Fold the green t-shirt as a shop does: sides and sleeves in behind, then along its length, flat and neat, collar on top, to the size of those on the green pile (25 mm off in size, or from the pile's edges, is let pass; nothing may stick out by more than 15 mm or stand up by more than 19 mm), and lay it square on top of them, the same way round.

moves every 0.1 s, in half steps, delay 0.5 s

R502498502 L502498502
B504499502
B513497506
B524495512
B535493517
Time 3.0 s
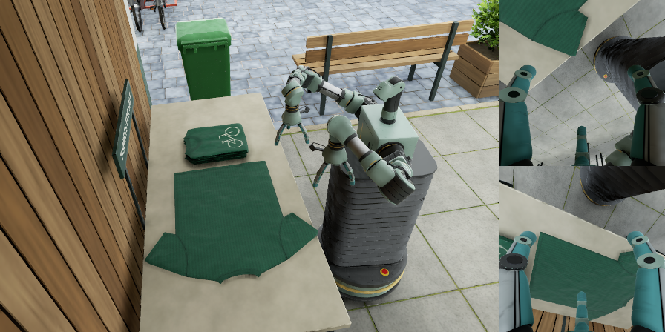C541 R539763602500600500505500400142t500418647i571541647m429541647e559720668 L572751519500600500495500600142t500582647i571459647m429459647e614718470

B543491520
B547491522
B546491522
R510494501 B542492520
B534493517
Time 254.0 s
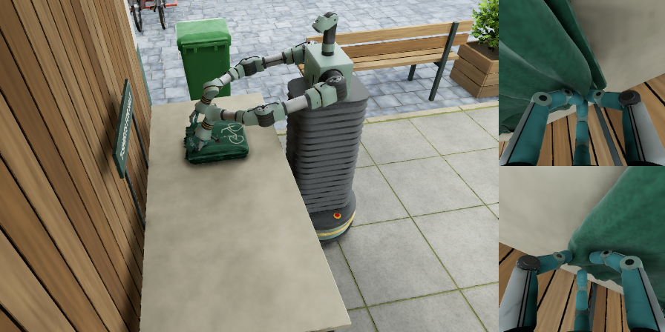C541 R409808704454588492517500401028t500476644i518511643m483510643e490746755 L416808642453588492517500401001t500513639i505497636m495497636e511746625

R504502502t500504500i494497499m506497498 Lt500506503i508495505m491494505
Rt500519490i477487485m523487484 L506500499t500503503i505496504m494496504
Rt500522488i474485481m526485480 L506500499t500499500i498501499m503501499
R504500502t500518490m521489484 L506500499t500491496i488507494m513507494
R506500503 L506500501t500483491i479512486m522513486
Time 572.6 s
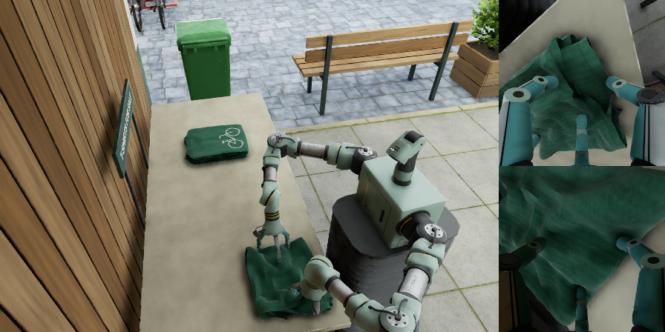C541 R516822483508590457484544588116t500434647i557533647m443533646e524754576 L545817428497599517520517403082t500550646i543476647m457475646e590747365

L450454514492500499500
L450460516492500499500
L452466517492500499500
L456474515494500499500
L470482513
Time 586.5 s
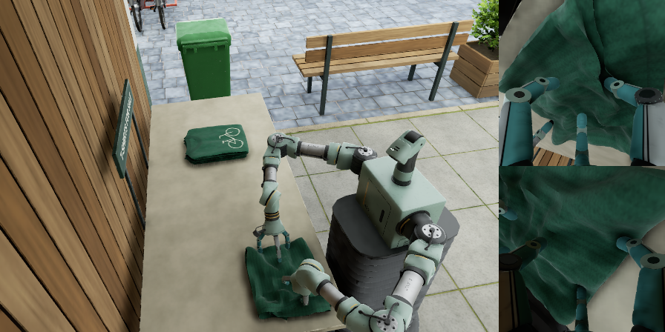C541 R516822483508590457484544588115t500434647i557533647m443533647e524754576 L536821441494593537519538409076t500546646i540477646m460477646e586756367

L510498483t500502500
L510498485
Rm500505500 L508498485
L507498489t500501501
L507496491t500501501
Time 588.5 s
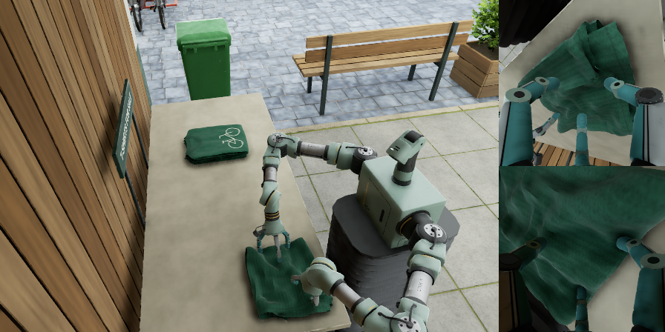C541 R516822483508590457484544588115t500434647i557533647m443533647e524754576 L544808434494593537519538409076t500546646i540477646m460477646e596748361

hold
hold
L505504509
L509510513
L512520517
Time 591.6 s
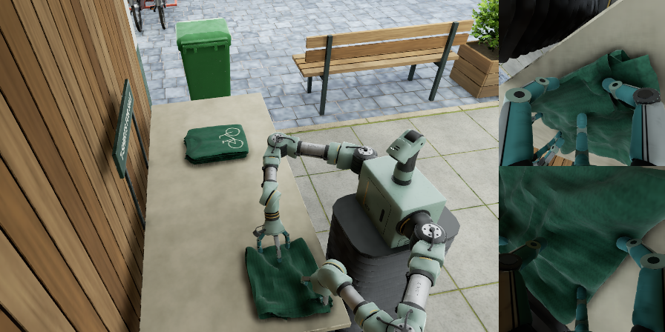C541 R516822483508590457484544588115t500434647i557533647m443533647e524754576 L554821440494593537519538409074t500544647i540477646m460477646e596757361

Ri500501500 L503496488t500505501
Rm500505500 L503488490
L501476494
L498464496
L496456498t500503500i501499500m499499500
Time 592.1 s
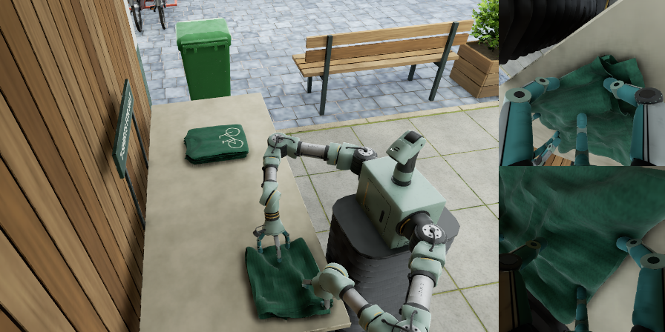C541 R516822483508590457484544588115t500434647i557533647m443533647e524755576 L555821437494593537519538409076t500546646i540477646m460477646e599755359

L492452497496504502500t500499499
L489450495490508501500i503499500m498498500
L481450494486512500500i502499500m498499500
L473450493486514500500t500501500i503499500m497499500
L463452492484514502500m498499500
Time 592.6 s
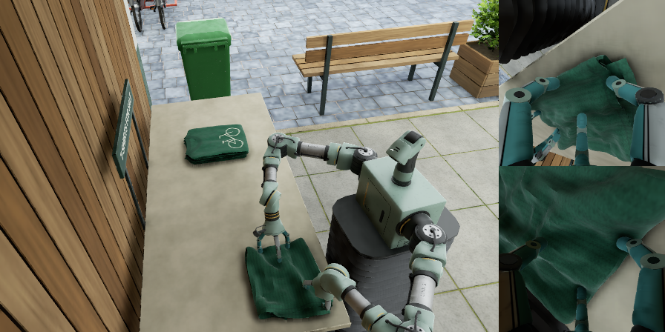C541 R516822483508590457483544588115t500434647i557533647m443533647e524755576 L555818435494593537519538409079t500550647i540477646m460477646e601754359

L457454491486514502500t500503500i502499500m498499500
L453460491486512502500t500502500i502499500m498499500
L451466490486512500500t500502500i502499500m498499500
L455472491488512501500
L459478491490510501500
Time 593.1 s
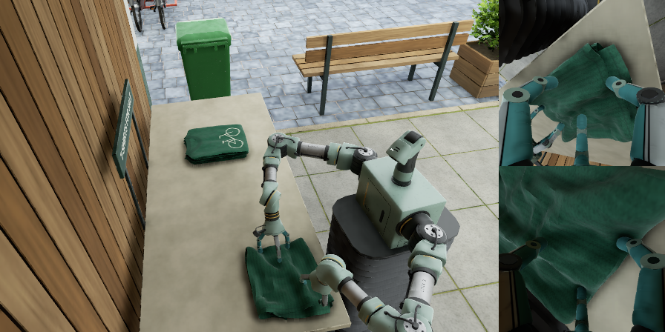C541 R516822483508590457484544588115t500434647i557533647m443533647e524755576 L551809433495595531513532406082t500549646i543475646m457476646e598747360

L472486495
L484490498496502502500
hold
hold
hold
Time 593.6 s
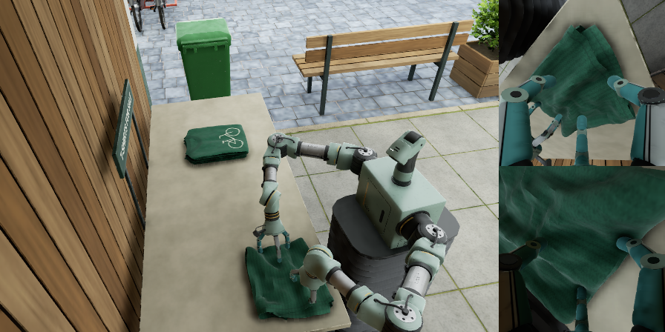C541 R516822483508590457484544588115t500434647i557533647m443533647e524755576 L542802431497597523505523403087t500552646i545474646m455474646e591740365

hold
L500498504498508502500
Ri501501501 L495498506498514502500
L493498507496520502500
Ri501500500 L491498507496524502500
L489500509494528501500
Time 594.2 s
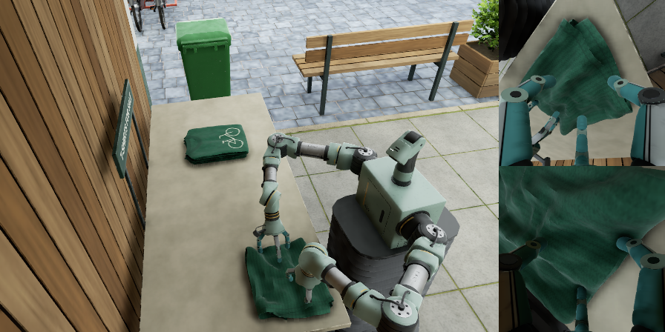C541 R516822483508590457484544588115t500434647i557533647m443533647e524754576 L539801430497598520503521402088t500552646i545474646m455474646e589738367

L489500509494530501500
L487498511494532503500
L487498511494534503500e475482523
L487498513494536503500e473484525
L485498512492538503500
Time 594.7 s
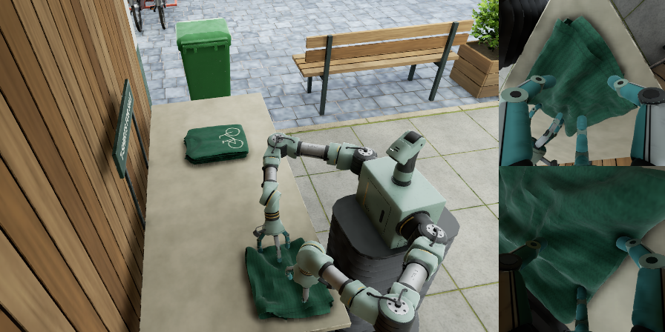C541 R516822483508590457484544588115t500434647i557533647m443533647e524754576 L538801431498598519492519402088t500552646i545474646m455474646e587738369

L487498513492540503500
L486498515492542503500
Ri500501499 L486500515492544503500
L486500517492546503500
L486500517492546503500
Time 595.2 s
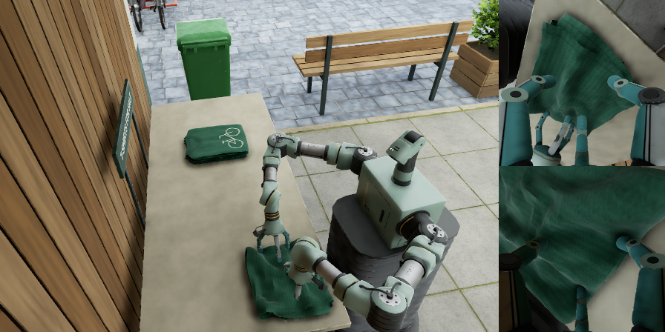C541 R516822483508590457484544588115t500434647i557533647m443533647e524754576 L535801433500599515470514406088t500552646i545474646m455474646e583735373

Ri500502500 L486500519491546505500
L488500519491546505500
L490500519489548505500
Rm500505499 L490500519490548503500
L492502519492548503500
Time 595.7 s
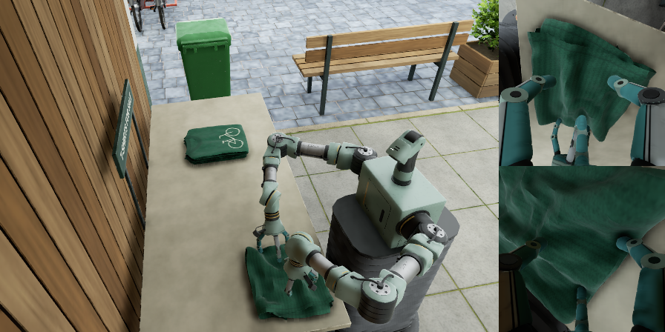C541 R516822483508590457484544588115t500434647i557533646m443533647e524754576 L532802435502600509443508418088t500552646i545474646m455474646e578732378

L492504519494546503500
L494506519496544502500
Ri500501501 L494510519498542502500
L494514519500542500500
Rm500504501 L494520517500540500500
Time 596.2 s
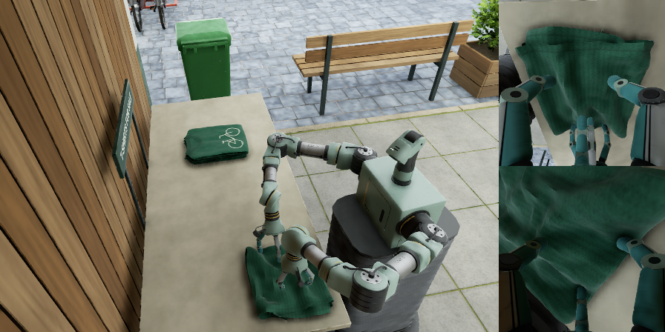C541 R516822483508590457484544588115t500434647i557533646m443533646e524754576 L529802439501600502420502440088t500552646i545474646m455474646e573730384

L496524518500538500500
L496526518500536500500
Rm500505500 L496526518500534500500
L496526516500534502500
L496526516500532502500
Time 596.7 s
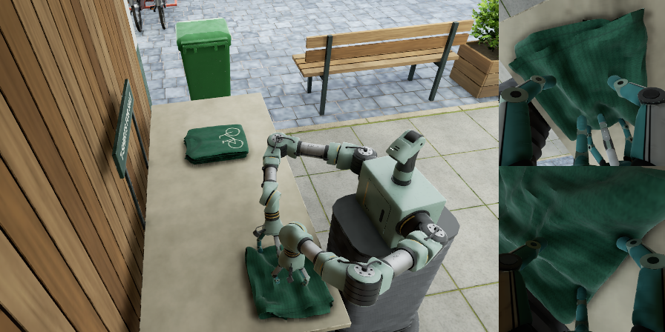C541 R516822483508590457483544588115t500434647i557533647m443533646e524754576 L527804442500600500406500466088t500552646i545474646m455474646e570729388

L498526514500528500500
Ri501501500 L498524514500526500500
Ri501501499 L498522514500524500500
L501520512500522500500
L501518508
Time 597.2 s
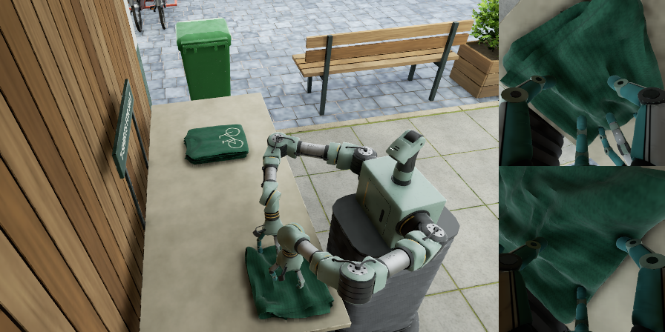C541 R516822483508590457483544588115t500434647i557533647m443533647e524754576 L526809446500600500401500490088t500552646i545474646m455474646e567732391

L502520504
L502522502
Rm500505499 L502526500
L502530500
L502532500
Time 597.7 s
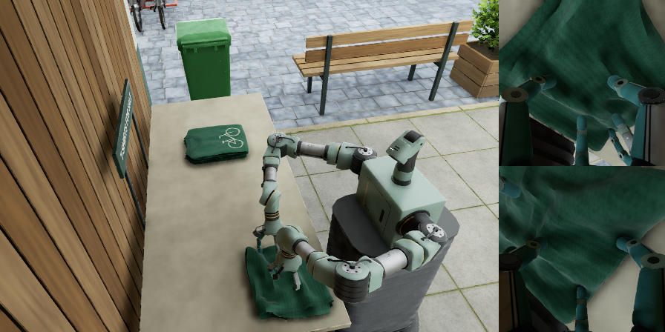C541 R516822483508590457484544588115t500434647i557533646m443533647e524754576 L526814448500600500400500507088t500552646i545474646m455474646e564734393

L502532500
L502530500
Ri500501500 L502528500
L502524500
hold
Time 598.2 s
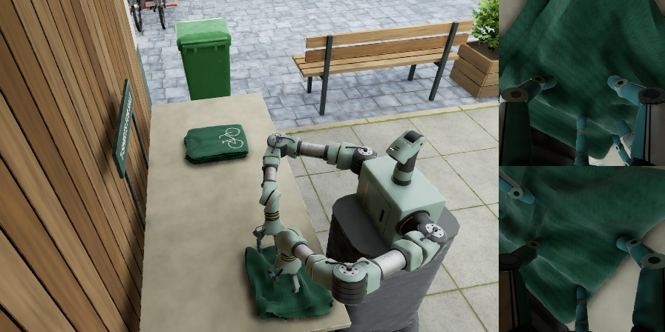C541 R516822483508590457484544588115t500434647i557533646m443533646e524754576 L526820449500600500400500509088t500552646i545474646m455474646e563738394

Rm500506500
hold
Lm499499501
hold
Ri500501501 Lm498499501
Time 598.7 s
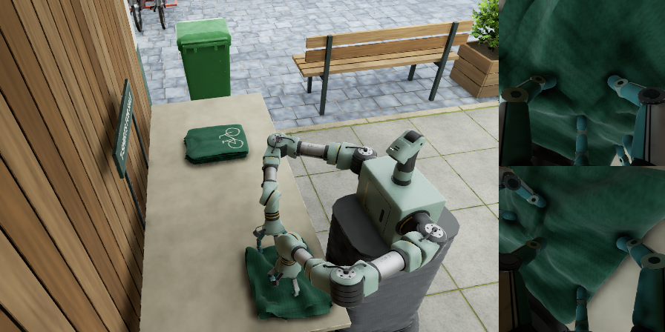C541 R516822483508590457483544588115t500434647i557533646m443533646e524754576 L526825449500600500400500509087t500552646i545474646m455474646e562742394

Lm498499501
hold
Rm500505500
R500504502500498502500 L502506500498498500500t500501501
R494504501500494502500 L500504502498494500500
R486504502502488502500 L499504506498490502500
R479504504502484502500 L499504508498486502500m497499501
R475504503504482502500i501501499m501505501 L499504510498482500500
R473504503504480502500 L497504512498480500500t500501500
R472504503504480502500 L496504514498480500500m496500501
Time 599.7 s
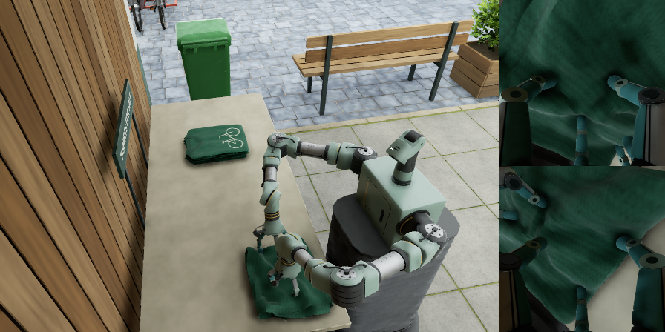C541 R516822483508590457483544588115t500434647i557533647m443533646e524754576 L526825449500600501400500509088t500552647i545474646m455474646e562742394

R470504503504478502500i502502499m504504500 L498504514498478500500m496501501
R470504503502476502500m505504500 L498504516498476500500t500501499
R468504500502474504500 L498504516498476502500
R468504500504474504500m505504500 L498504518498474502500
R468504500504472504500m505504500 L498504518500474502500m497502500
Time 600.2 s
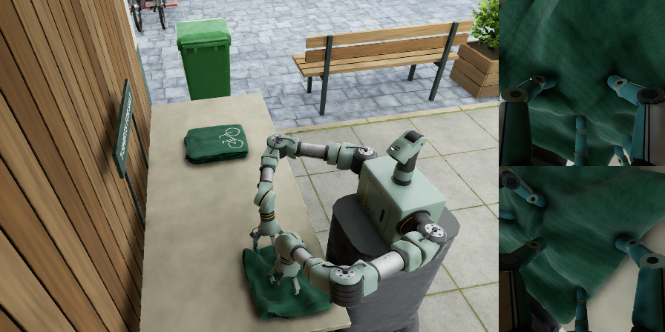C541 R512822484512591460474541587117t500434647i556532647m440534647e523754574 L525825450500600500400500499088t500552647i545474646m455472647e562743395

R468504500504472504500i502501500m505504500 L498504520500472500500
R468504498504470504500m505503500 L498504522498470500500m496502500
R468504498504470504500 L499504524498470500500
R468504498504468504500 L499504524498468500500
R468504498503468506500 L501504526498468500500t500500501e487502525
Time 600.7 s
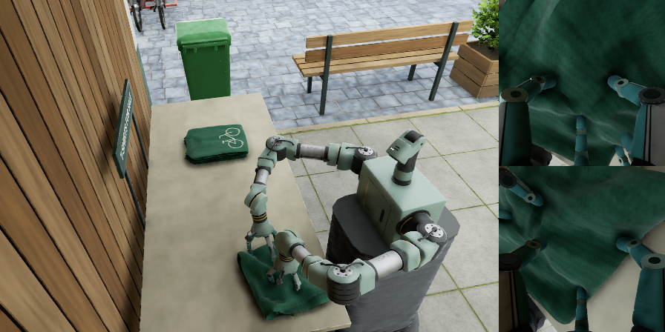C541 R506822484517592465460539583116t500434647i556533646m441534647e522753569 L524825453500600500401500483089t500553646i545474646m455473647e560744397

R470504497503466506500 L501504528498468500500m497500501e487504525
R472504497503466506500i501501501 L503504530498468500500
R474504495504466504500 L503504530498466500500t500499500i500499500
R476504495504466504500 L503504530498466500500m496498500
R478504496503466506500m503503501 L504504533498466500500
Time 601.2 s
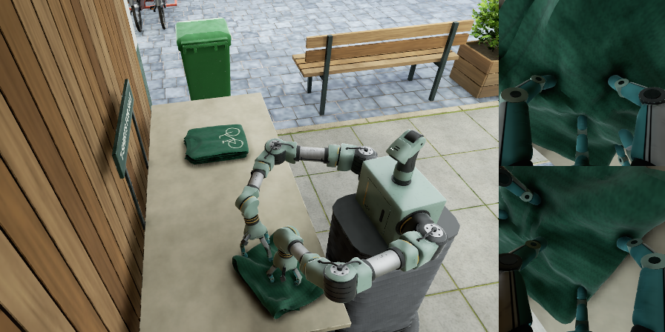C541 R500823484521594472444535575115t500434647i557533646m444533646e520752562 L524825457500600501407500464089t500553646i545474646m455475647e559745399

R480504496503464506500i501502500m503503501 L504504533498466500500
R482504496503464506500 L506504535498466500500t500499500
R484506496501464506500 L506504535498466500500t500498500m497498501
R489506495501466506500i501501499m502503500 L506504535500466498500
R490506497501466506500i502501499 L506504537500466498500
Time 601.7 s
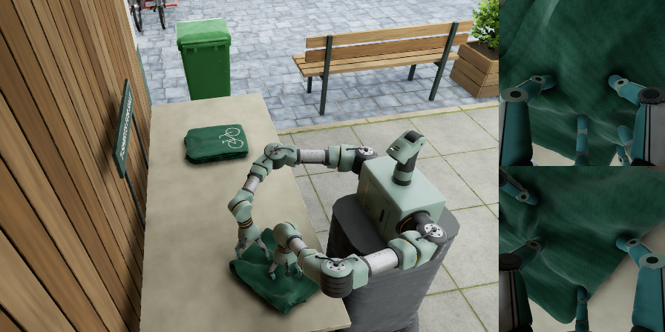C541 R495823483524595480428531562115t500434647i557533647m444533646e519750553 L524825463500600501417500445088t500553647i545474646m455475647e557745403

R492506495501466506500m501504500 L506504537500466498500
R492504495501466506500 L508504537498466500500m498497501
R496504496501466506500 L508502537498468500500t500498500m499497500
R498504498501466506500 L508502537498468498500
R500504498499468506500 L508504537498468498500i501499501
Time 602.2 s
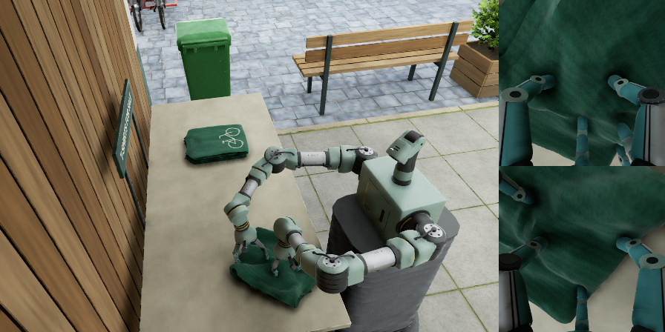C541 R492823483523596488415527545115t500434647i556533647m444533647e519749546 L524825469499600500431500427089t500553647i545474646m453474647e554747408

R502504498499468506500 L508504537498470498500
R504504498499468506500 L508504535500470498500
R504504498500470504500i501500500 L508504535500472498500m499497500
R506504499500470504500i500499500 L508504535500472498500
R506504499500472504500 L508502533500474498500
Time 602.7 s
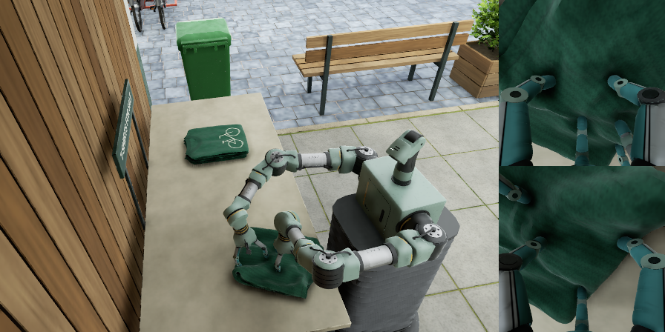C541 R490824482521598494406522526116t500434647i558534646m443533647e519748540 L525825476499600500449500414089t500552647i545474646m454474647e552749413

R508504499500474504500 L509502531498476500500m500497501
R510504499500474504500 L509502531498478500500i500500499
R510504501498476504500i500500501 L509502529500478498500
R512504501498476504500i499500501 L509504529500480498500i500500499m501497500
R512504501498480504500m502503500 L507504527500480498500
